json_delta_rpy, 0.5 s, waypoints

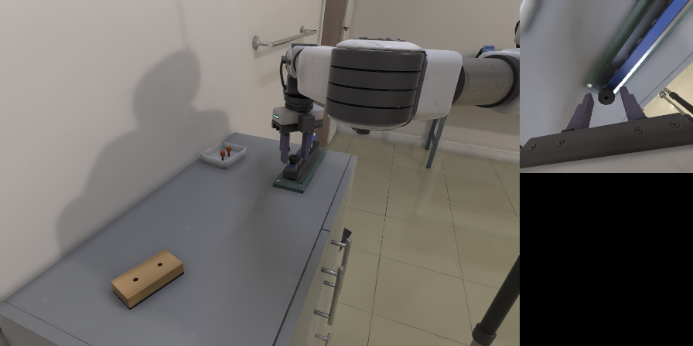R 652 32 79, 0 0 -100, -49 -87 0, 46. Base. Camera 322 676 419, 49 -73 -48, -82 -57 3

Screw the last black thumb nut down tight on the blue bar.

{"arm": {"position": {"x": 19.9, "y": -27.7, "z": 38.9}, "rotation": {"roll": 0.0, "pitch": -0.1, "yaw": 43.4}}, "base": {"forward": -0.1, "left": -0.1, "turn_left": 0.0}}
